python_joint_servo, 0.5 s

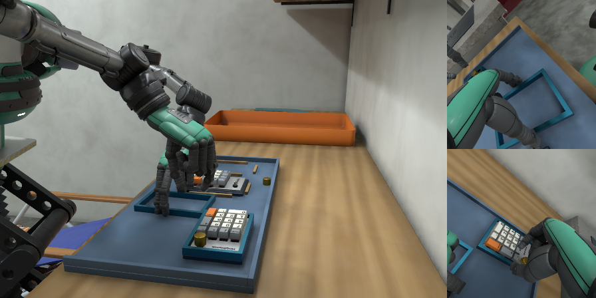R joints 122 59 -124 129 -127 71 -86, 472 -197 115, 0 0 -100, 97 -26 0, 15, tips 15 26 125, 15 68 126, 7 44 74, -10 40 66, -21 40 59. L joints 85 26 -95 91 107 -54 -53, 425 -57 29, 0 0 -100, 31 95 0, 96, tips 15 12 123, 24 -106 124, 6 -107 125, -10 -40 66, -22 -39 60. Torso joints 235. Base. Camera 498 -825 347, 4 96 -27, 100 -5 -1
right.servo_j([2.134, 1.023, -2.166, 2.246, -2.217, 1.233, -1.506])
right.gripper.move(0.015)
right.move_thumb(0.015, 0.026, 0.125)
right.move_index(0.015, 0.068, 0.126)
right.move_middle(0.007, 0.044, 0.074)
right.move_ring(-0.010, 0.040, 0.066)
right.move_little(-0.021, 0.040, 0.059)
left.servo_j([1.483, 0.453, -1.659, 1.590, 1.876, -0.939, -0.930])
left.gripper.move(0.096)
left.move_thumb(0.015, 0.012, 0.123)
left.move_index(0.024, -0.106, 0.124)
left.move_middle(0.006, -0.107, 0.125)
left.move_ring(-0.010, -0.040, 0.066)
left.move_little(-0.022, -0.039, 0.060)
torso.move(0.235)
base.move(0.000, 0.000, 0.000)

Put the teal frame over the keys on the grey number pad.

right.move_index(0.015, 0.068, 0.125)
right.move_middle(0.007, 0.044, 0.073)
left.servo_j([1.481, 0.455, -1.660, 1.590, 1.875, -0.938, -0.932])
left.gripper.move(0.078)
left.move_thumb(0.015, 0.001, 0.124)
left.move_index(0.024, -0.098, 0.125)
left.move_middle(0.006, -0.094, 0.125)
left.move_little(-0.021, -0.039, 0.059)
